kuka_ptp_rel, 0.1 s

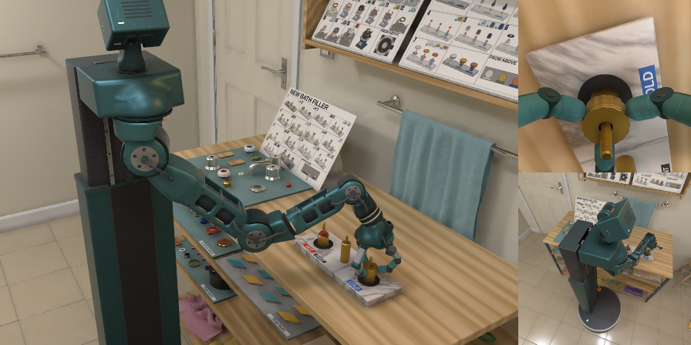R joints -66 41 79 -15 -83 -161, 331 500 51, 0 -1 -100, -72 -69 0, 39, tips 0 -28 135, 25 15 136, -23 13 136. Torso joints 558. Base. Camera 1197 -385 899, -77 48 -42, 52 85 1

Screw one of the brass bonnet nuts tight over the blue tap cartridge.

GRIP(36.4)
SET_thumb({thumb_x 0.0, thumb_y 1.1, thumb_z -0.2})
SET_index({index_x 1.1, index_y 1.1, index_z -0.8})
SET_middle({middle_x -1.0, middle_y 0.0, middle_z -0.8})
